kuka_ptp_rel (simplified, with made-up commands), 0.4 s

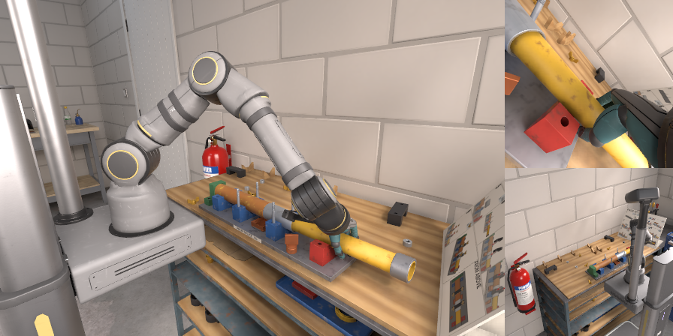R joints 39 44 -30 102 -89 -54 51, 371 -367 50, 14 -5 -99, 99 0 14, 8, tips 12 26 103, 17 50 104, 4 43 104. Torso joints 575. Base. Camera -129 -632 411, 63 72 -28, 74 -67 -4

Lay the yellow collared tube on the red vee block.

PTP_REL {A1 0.04, A2 0.47, A3 0.26, A4 -0.16, A5 0.43, A6 0.19, A7 -0.32}
GRIP(12.6)
SET_thumb({thumb_x -0.8, thumb_y -19.2, thumb_z 5.7})
SET_index({index_x 0.4, index_y 12.0, index_z 2.9})
SET_middle({middle_x -0.6, middle_y 8.4, middle_z 2.2})
